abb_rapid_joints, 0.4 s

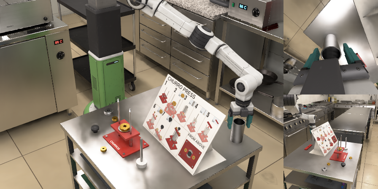R joints -34 65 83 28 -72 -71 34, 938 159 910, 0 0 -100, -48 -88 0, 80. Torso joints 606. Base. Camera 1837 -976 1949, -71 46 -53, 55 83 -1
MoveAbsJ [-34.4,64.7,82.9,27.6,-71.9,-71.0,34.0], vmax, fine, tool0;
g_MoveTo 80.4;
Set_torso [606.1];
Set_base [0.0,0.0,0.0];

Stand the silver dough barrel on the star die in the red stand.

MoveAbsJ [-34.4,64.6,83.0,27.8,-71.6,-70.7,33.6], vmax, fine, tool0;
g_MoveTo 27.9;
